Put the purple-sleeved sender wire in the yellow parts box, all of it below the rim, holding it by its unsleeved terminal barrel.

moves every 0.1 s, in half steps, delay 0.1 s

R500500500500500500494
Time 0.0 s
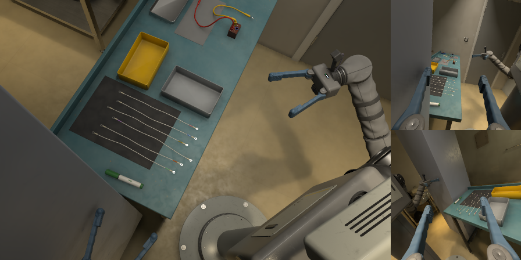C570 R576706356406507467468519593124e674738312 L474695264539507592592499461124e508744177

R494502499500504502500
R482506500500508504487
R464512498503518508500
R445520496504528514482
R433524494504536518500
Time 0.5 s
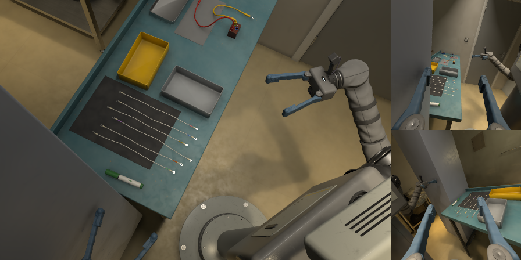C570 R570708356403504475476517596104e669743306 L474695264539507592592499461124e508744177

R427524494504540520492
R423524495504540520500
R423524495504540520493e405538378
R425526495504542520500
R425526495504542520493
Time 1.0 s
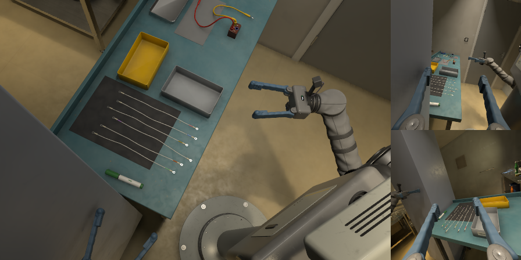C570 R555713354400491501500512599089e656751287 L474695264539507592592499461124e508744177

R427526494504542520500
R427524494504540518500
R441520497504532514500e425486412
R466512498e484490464
R488506499e539496507
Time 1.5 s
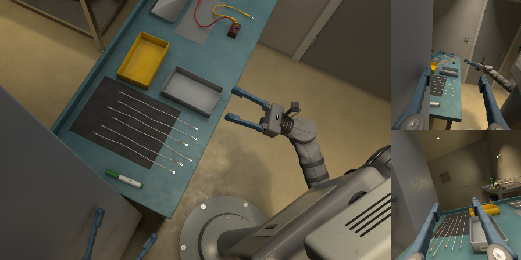C570 R540718353407477528526511596082e633751261 L474696264539507592592499461124e508744177

Re568500532
R496500498500502502492e566498532
R475508497501514506500e518496498
R455518497501524512500e463492458
R457516497501522512500e463494462
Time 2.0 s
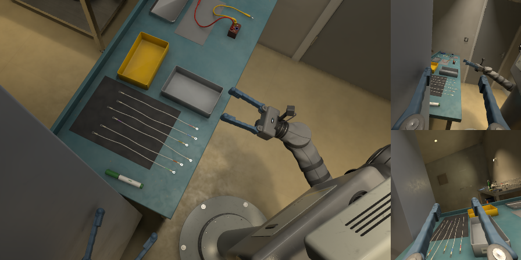C570 R538719353409474533531511594082e642751264 L474695264539507592592499461124e508744177

Re502498496
Re544502531
Re557502544
R483508496500508500493e518500514
R457524491500522502500e444494452
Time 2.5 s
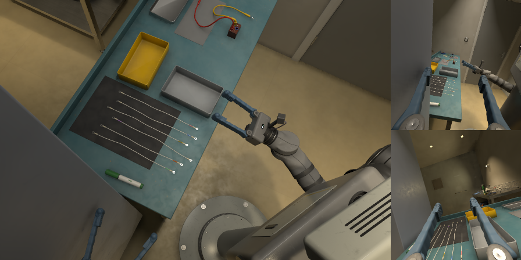C570 R533721353413470540538512592070e643751263 L474695264539507592592499461124e508744177

R429540482496532496493e406488418
R418554471490532485500e426488436
R426536472490522481492e501508522
R447518474490512483500e578530636
R476524481490506481500e622530715
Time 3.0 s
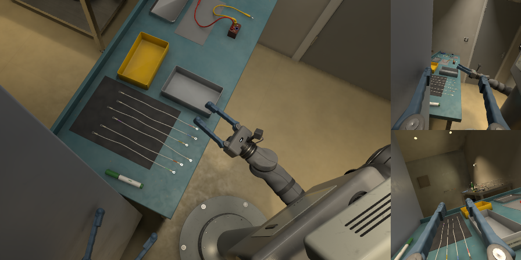C570 R519728349421478557555512582053e632749255 L474695264539507592592499461124e508744177

R494538485489502479500e601516694
R499544488489502477500
R490534485489500477493
R482534480485498472500
R479538474482496464493
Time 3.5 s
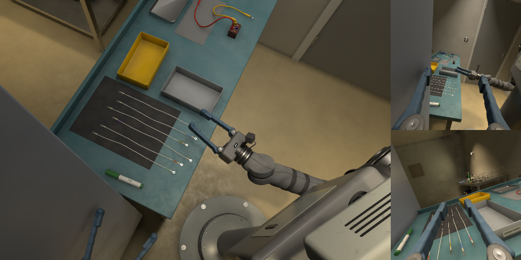C570 R516735345420494560559510580046e648753286 L474695264539507592592499461124e508744177

R480540470479494460500
R484540468479492458492
R486538467479492458500
R489530473482492466500e463506530
R492518483e475500547
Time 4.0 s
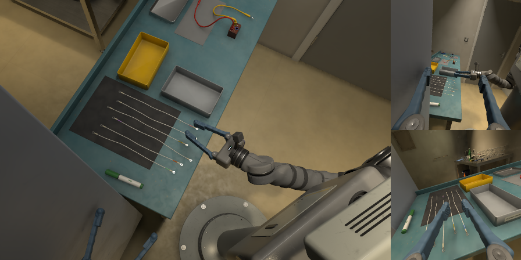C570 R512744339421528554558504582031e642754298 L474695264539507592592499461124e508744177

Re492492569
R500502498e500486583
R500506498497498494493e493486575
R497516488490496481500e473494545
R492526481484494470500
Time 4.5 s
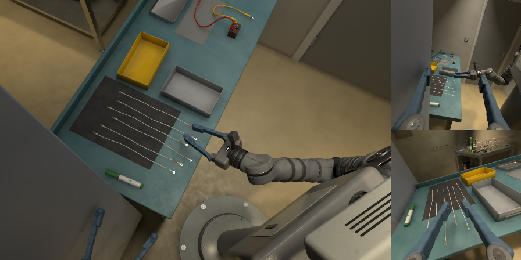C570 R512745337422533552557504582031e641753310 L474695264539507592592499461124e508744177

R491532471479492462500
R490534469479492460500
R490534469477492460500
R490536469479492460500e412508474
R491536471479492460500e410506468
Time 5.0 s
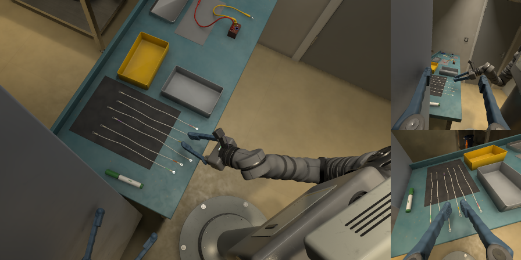C570 R510753331433563540552501585024e625755308 L474695264539507592592499461124e508744177

R493534471479492460500e405502459
R493532471479492460500
R493530471479492462500
R495524476484494470500
R496516484489496479500
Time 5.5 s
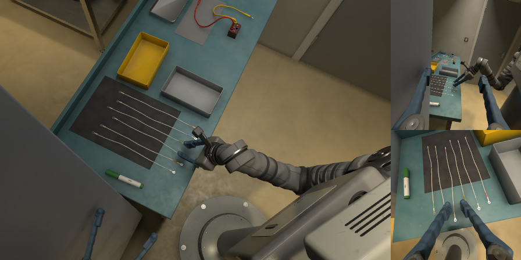C570 R508759325452584526547500588024e606754298 L474695264539507592592499461124e508744177

R499508492495500489500
hold
hold
hold
R498518498500500500491
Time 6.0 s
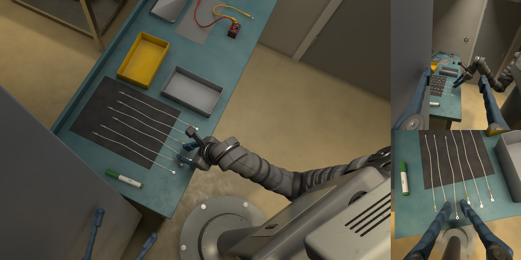C570 R508760324456587524547500588024e602754295 L474695264539507592592499461124e508744177

R496536496500500500490
R498544498
R500538500
R500524500
hold
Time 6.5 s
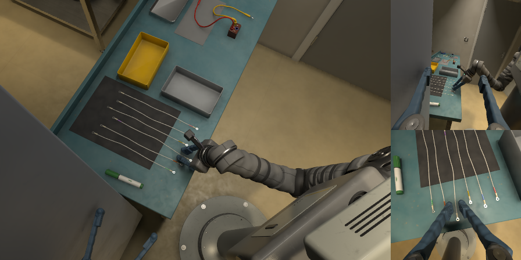C570 R507767324456587524547500588014e606754299 L474695264539507592592499461124e508744177

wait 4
R502510498
R502510498500500500493
R502510498500500500493
R502510498500500498493
hold
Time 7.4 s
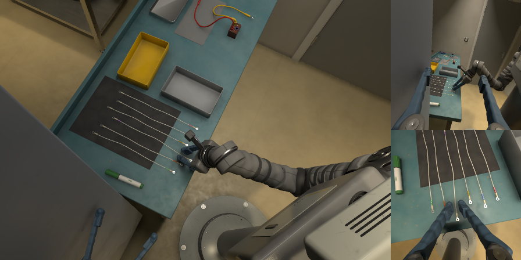C570 R508767324456586524547500588005e607755299 L474695264539507592592499461124e508744177

hold
R502508496498500500495
hold
hold
R502508498
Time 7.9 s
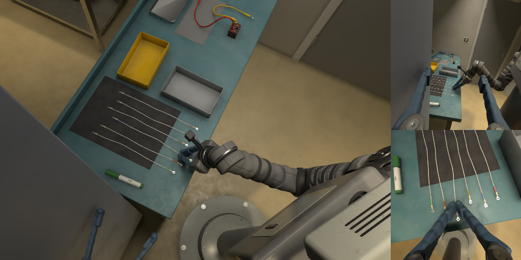C570 R507767323456586524547500588000e607755299 L474695264539507592592499461124e508744177

R507510495
R515512492500498498500
R526514485
R538514481500496498500
R542514479
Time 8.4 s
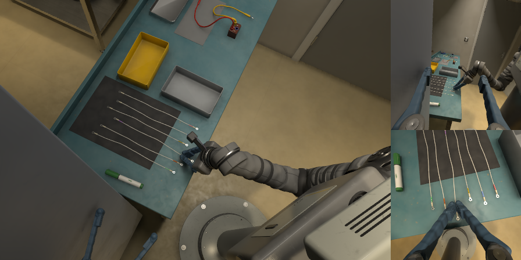C570 R510767322455586524546500589000e610755298 L474695264539507592592499461124e508744177

R544514479e547506484
R544514479498498498500e544506481
R546514479
R542514479498498496500
R538512481500498496510
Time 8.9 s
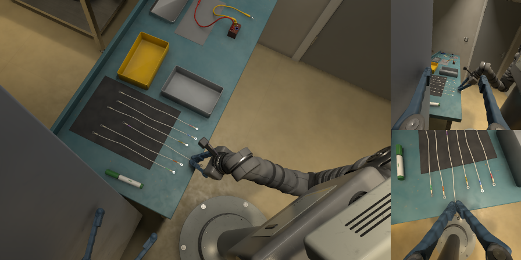C570 R519767318454586523545500589000e619756295 L474695264539507592592499461124e508744177

R527512487
hold
hold
R502502498500500502500
R506506497506502513500
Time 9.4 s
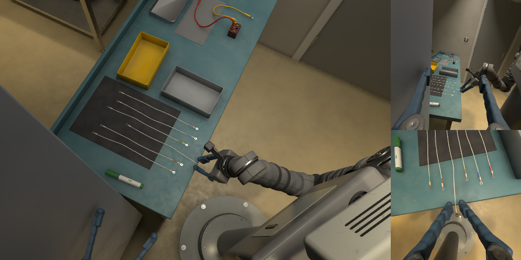C570 R522769316455586523544500590016e622756295 L474695264539507592592499461124e508744177

R511508495511500525500
R511508495511500523500
hold
hold
hold
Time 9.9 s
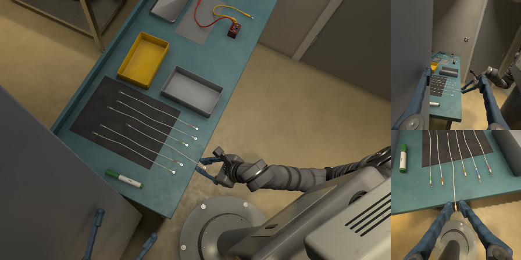C570 R524770315445579528545500589016e634755301 L474695264539507592592499461124e508744177

hold
hold
hold
hold
hold
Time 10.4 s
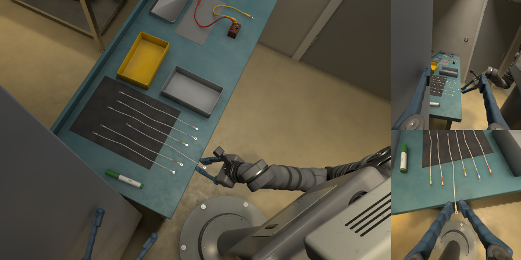C570 R524770315445579527545500589016e634755301 L474695264539507592592499461124e508744177

hold
hold
hold
hold
hold
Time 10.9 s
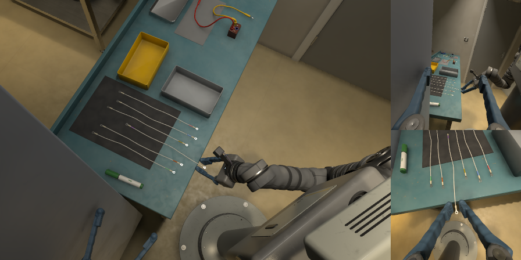C570 R524770315445579527545500589016e634755302 L474695264539507592592499461124e508744177

hold
R498500500500500500484
hold
hold
hold
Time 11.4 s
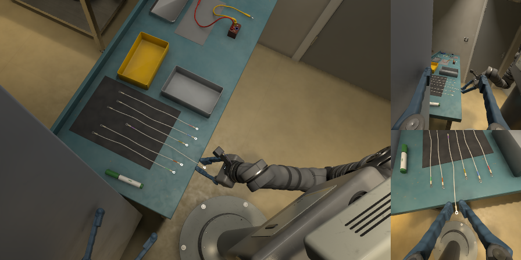C570 R523770315445579527545500589009e634755302 L474695264539507592592499461124e508744177

hold
hold
hold
hold
Re500498518
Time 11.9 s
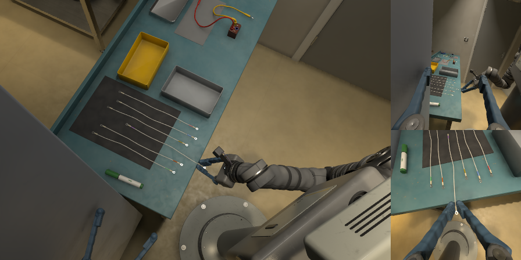C570 R523770315445579527545500589003e634755302 L474695264539507592592499461124e508744177

Re498490555
Re496482589
Re491474608
R500500500e487468610
Re483462609
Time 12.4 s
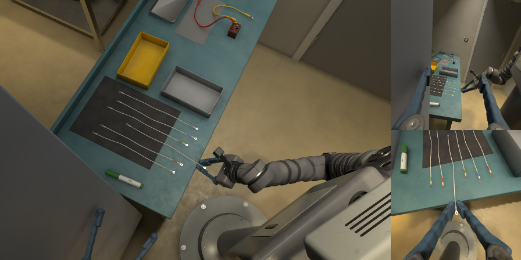C570 R523770315445578528545500589003e633751318 L474695264539507592592499461124e508744177

Re478458605
Re474454602
Re469448596
Re465444593
R500500500e462440589
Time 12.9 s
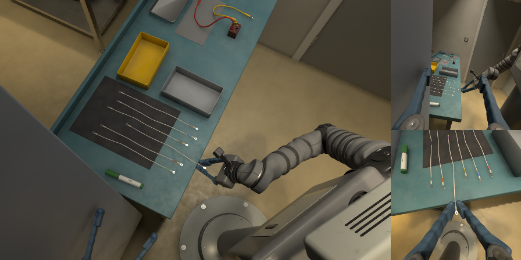C570 R523770315445578528545500589003e629744336 L474695264539507592592499461124e508744177

Re457436584
Re453432580
Re450428574
R502502500e446424569
R502500500e445424563
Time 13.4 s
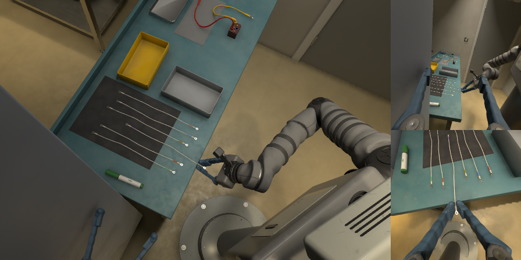C570 R523770315444578528545500589003e620730353 L474695264539507592592499461124e508744177

R502488500e455440544
R500468500
R494436503
R487406506498502500500
R475384513496504500500
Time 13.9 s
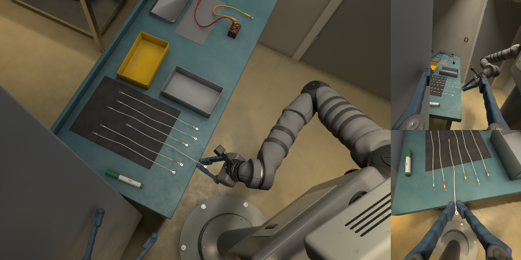C570 R523761316445579527545501589003e610718363 L474695264539507592592499461124e508744177

R468376518494508501500
R458376523492512503500e429428527
R451376526490516503500e425410529
R445378529489522505500
R443380531487524506500
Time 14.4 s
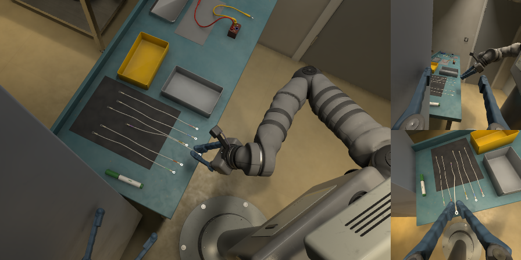C570 R514734321446579528553507584003e596702369 L474695264539507592592499461124e508744177

R439384531485526506500
R435386534483526506500
R430390538481526508500e456418505
R428394541481528508500e462430498
R429402547479530509500e465442496
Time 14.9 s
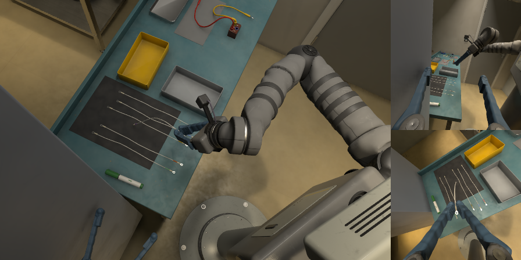C570 R500710328448580528568520570003e585682371 L474695264539507592592499461124e508744177

R429412551477534511500
R436426554477536511500
R444440555475538511500
R450452556475538511500
R454458558475538513500e487484495
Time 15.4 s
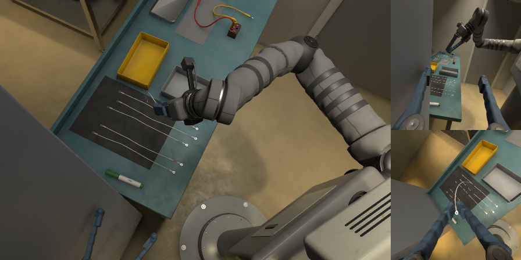C570 R487695339449582527581534547003e580673370 L474695264539507592592499461124e508744177

R458464557475538511500e487490493
R460468557477538511500
R462472557477538511500
R462476555477538511500
R462480555475538511500
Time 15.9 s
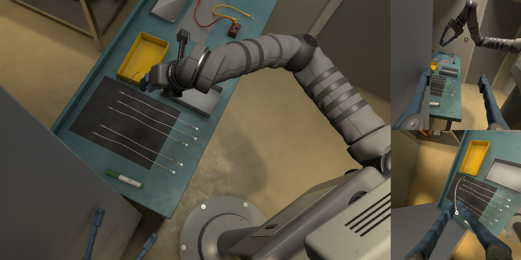C570 R478687351451583526587547515003e577670369 L474695264539507592592499461124e508744177

R464484555475538511500
R464486553475538511500
R464488551475538511500
R464492551475538511500
R464494553477538511500
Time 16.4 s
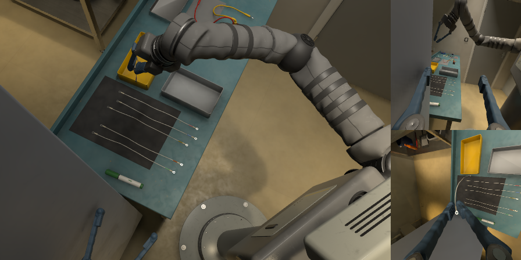C570 R470684362452584524583553481003e574667367 L474695264539507592592499461124e508744177

R467496548479536511500
R470498540481532510500
R479500531485526508500
R486500522491518505500
R491500511
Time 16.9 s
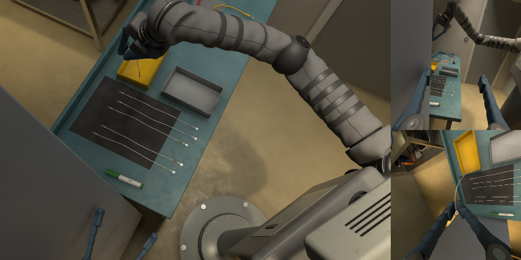C570 R464684372452585523571553454003e570666364 L474695264539507592592499461124e508744177

hold
hold
hold
hold
hold
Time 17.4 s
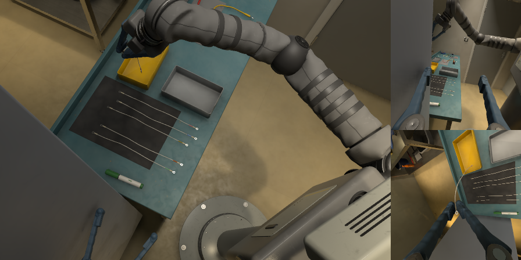C570 R463684373452585523570553452003e569665363 L474695264539507592592499461124e508744177

R500500500498500500500
hold
hold
hold
hold
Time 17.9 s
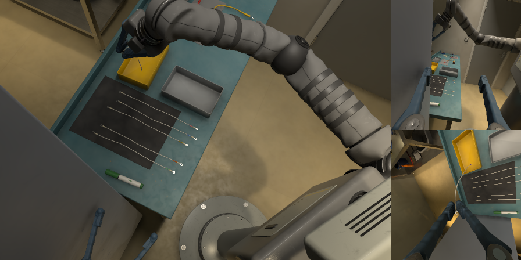C570 R463684373452585522570552451003e569665363 L474695264539507592592499461124e508744177

hold
hold
hold
hold
R502526498
R501556494
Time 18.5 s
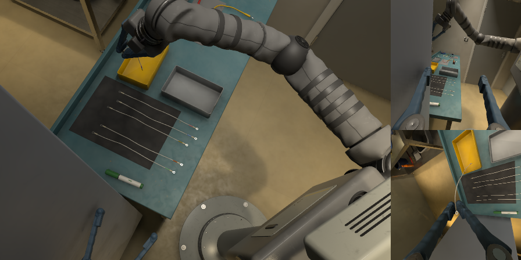C570 R463684373452585522570552451003e569665363 L474695264539507592592499461124e508744177

R503592490e510568503
R503608494
R505604522
R507586560
R509562596
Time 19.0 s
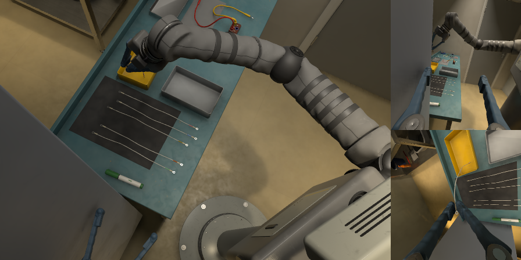C570 R464703373452585523570552451003e572678364 L474695264539507592592499461124e508744177

R509546614502502500500
R510544618
R507554612
R503574594504504500500
R498596571
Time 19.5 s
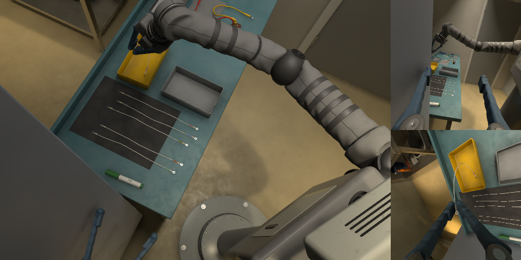C570 R466716399453585523570552451003e575683365 L474695264539507592592499461124e508744177

R493614541506506499500
R488622520506504499500
R483626506506504499500
R480626502506504499500
R478624503504506500500
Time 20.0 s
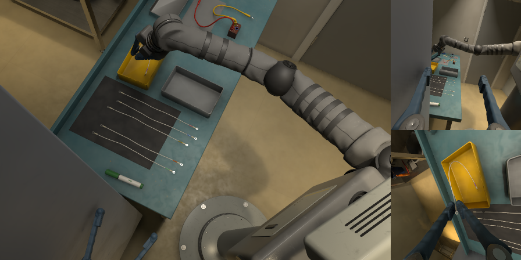C570 R464739404455585527569552450003e573691361 L474695264539507592592499461124e508744177

R478616505504504500500
R480598504504504500500
R482576504
R486552504502502500500
R490536501
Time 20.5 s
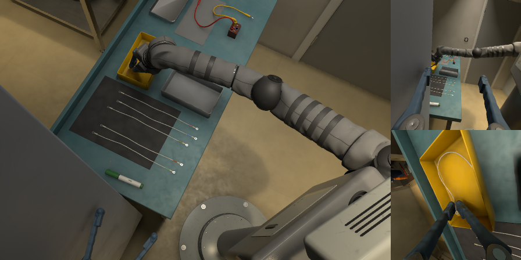C570 R460761406456585530568553450003e565697353 L474695264539507592592499461124e508744177

R494520501
hold
hold
hold
hold
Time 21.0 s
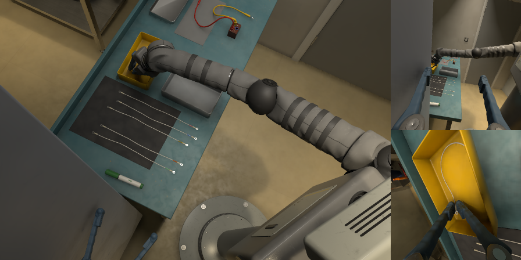C570 R459765406456585530568553450003e561696349 L474695264539507592592499461124e508744177

hold
hold
hold
hold
hold
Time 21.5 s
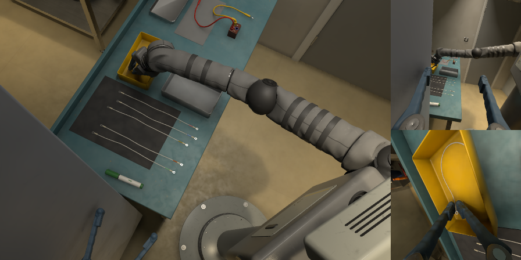C570 R459765406457585530568553450003e561696349 L474695264539507592592499461124e508744177

hold
hold
hold
hold
hold
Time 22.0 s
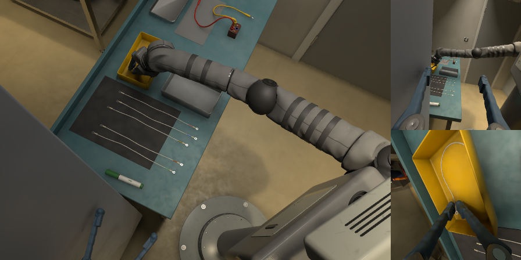C570 R459765406457585530568553450003e561696349 L474695264539507592592499461124e508744177

hold
hold
hold
hold
hold
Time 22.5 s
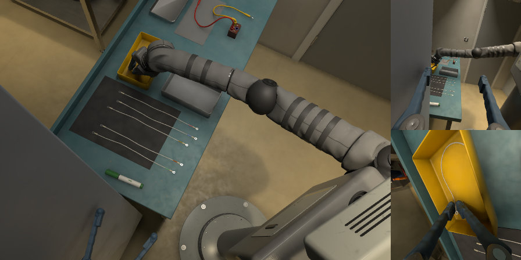C570 R459765406457585530568553450003e561696349 L474695264539507592592499461124e508744177

hold
hold
hold
hold
hold
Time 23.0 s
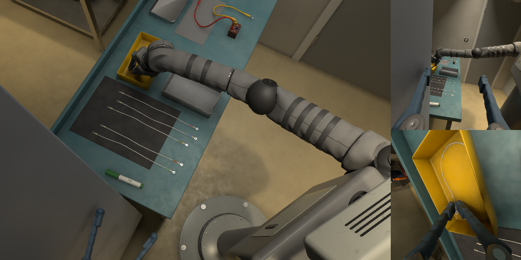C570 R459765406457585530568553450003e561696349 L474695264539507592592499461124e508744177

hold
R500500500500500500510
R500500500500500500509
hold
hold
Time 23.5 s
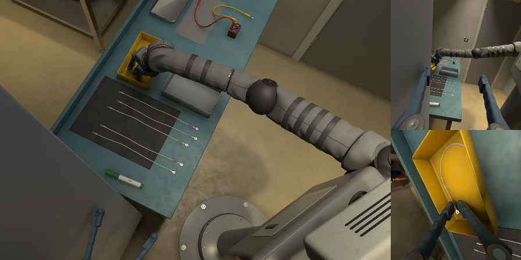C570 R459765406457585530568553450015e561696349 L474695264539507592592499461124e508744177

R502494500
R504482498
R509462495500500500505
R513436490
R517414488500500500517e544488545
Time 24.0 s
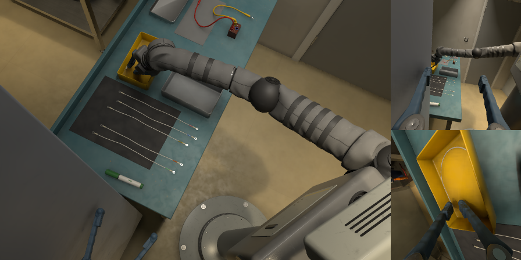C570 R460761405456585530568553450015e563697351 L474695264539507592592499461124e508744177

R519400488
R517396488500500498530
R515394488
R513400490500500498513
R509416493
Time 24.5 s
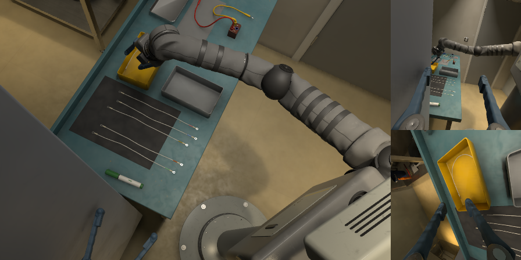C570 R464740403457585531568553450056e571693359 L474695264539507592592499461124e508744177

R507440495498500500500
R502466498
hold
hold
hold
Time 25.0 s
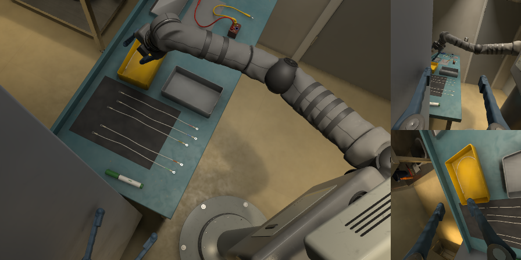C570 R465729402457585531568553449061e573689362 L474695264539507592592499461124e508744177

R500500498
hold
hold
hold
hold
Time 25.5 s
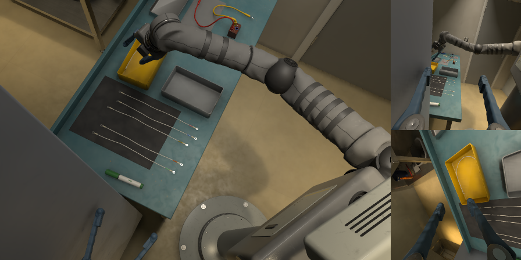C570 R465729402457585531568553449061e573689362 L474695264539507592592499461124e508744177

hold
hold
hold
hold
hold
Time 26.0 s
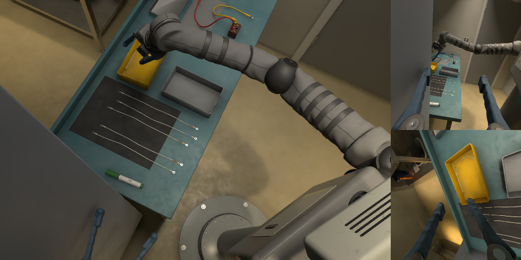C570 R465729402457585531568553449061e573689362 L474695264539507592592499461124e508744177

hold
hold
hold
hold
hold
